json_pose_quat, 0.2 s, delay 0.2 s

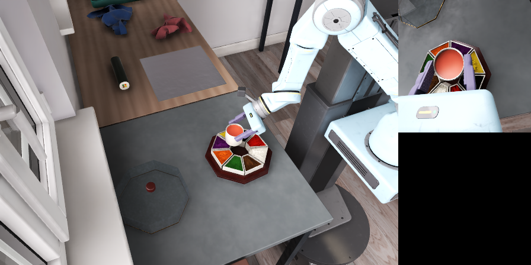R -209 -423 105, -15 -81 -57, -99 17 2, 57. Base. Camera 384 -785 865, -60 24 -76, 37 93 1
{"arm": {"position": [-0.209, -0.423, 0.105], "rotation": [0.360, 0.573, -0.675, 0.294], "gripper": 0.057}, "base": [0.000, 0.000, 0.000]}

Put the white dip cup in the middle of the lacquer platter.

{"arm": {"position": [-0.181, -0.416, 0.097], "rotation": [0.353, 0.590, -0.660, 0.302], "gripper": 0.051}}
